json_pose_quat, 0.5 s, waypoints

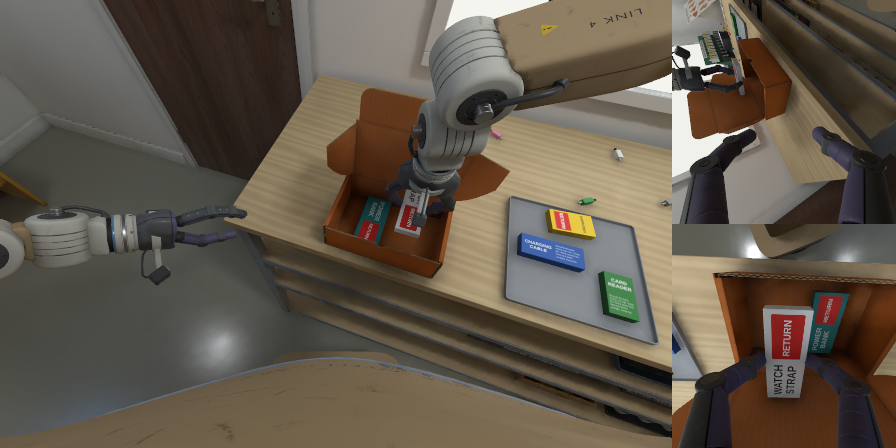R 409 -151 940, 22 -8 -97, 34 94 0, 40, tips 0 -27 146, 0 30 146. L 367 193 936, 36 -83 -43, 1 47 -88, 65, tips 0 41 146, 0 -40 147. Base. Head 0 58. Camera 87 2 1399, 52 0 -85, 0 -100 0
{"right": {"position": [0.409, -0.151, 0.940], "rotation": [0.118, 0.173, 0.978, -0.022], "gripper": 0.040, "thumb": [0.000, -0.027, 0.146], "index": [0.000, 0.030, 0.146]}, "left": {"position": [0.367, 0.193, 0.936], "rotation": [0.159, -0.090, 0.842, -0.508], "gripper": 0.065, "thumb": [0.000, 0.041, 0.146], "index": [0.000, -0.040, 0.147]}, "base": [0.000, 0.000, 0.000], "head": [0.001, 1.019]}

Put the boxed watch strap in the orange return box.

{"right": {"position": [0.409, -0.151, 0.879], "rotation": [0.094, 0.175, 0.980, -0.015], "gripper": 0.026, "thumb": [0.000, -0.018, 0.143], "index": [0.000, 0.014, 0.143]}, "left": {"index": [0.000, -0.041, 0.147]}}
